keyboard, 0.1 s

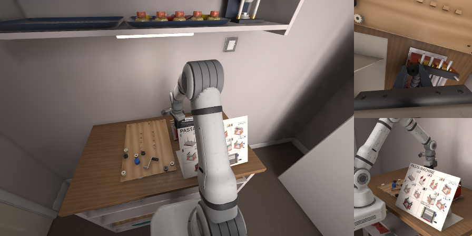R 1 609 603, 0 100 0, -52 0 85, 25. Base. Camera 1608, 0 67 74, 100 0 0

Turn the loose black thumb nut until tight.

> e12 x25
